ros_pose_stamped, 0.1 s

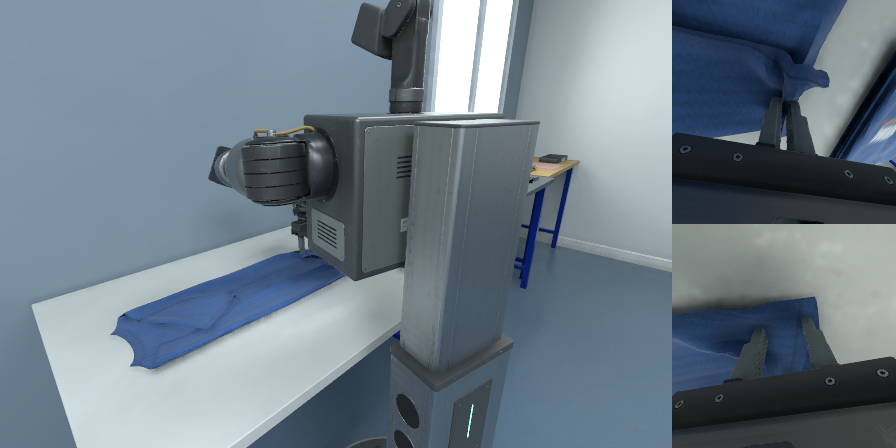R 605 -58 17, 0 0 -100, 24 -97 0, 41. L 418 -93 24, 10 -41 -91, 22 -88 42, 8. Base. Camera -465 471 531, 81 -49 -33, -52 -85 -1
right_pose: {position: {x: 0.6054, y: -0.0584, z: 0.0173}, orientation: {x: 0.993, y: 0.121, z: -0.002, w: 0.000}}
right_gripper: {position: 0.0412}
left_pose: {position: {x: 0.4180, y: -0.0931, z: 0.0237}, orientation: {x: 0.969, y: 0.119, z: 0.027, w: 0.216}}
left_gripper: {position: 0.0079}
base: {forward: 0.0000, left: 0.0000, turn_left: 0.000}

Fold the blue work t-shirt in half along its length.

right_pose: {position: {x: 0.6054, y: -0.0584, z: 0.0142}, orientation: {x: 0.993, y: 0.121, z: -0.002, w: 0.000}}
left_pose: {position: {x: 0.4182, y: -0.0932, z: 0.0234}, orientation: {x: 0.969, y: 0.119, z: 0.027, w: 0.216}}
left_gripper: {position: 0.0073}
base: {forward: 0.0000, left: 0.0000, turn_left: -0.001}
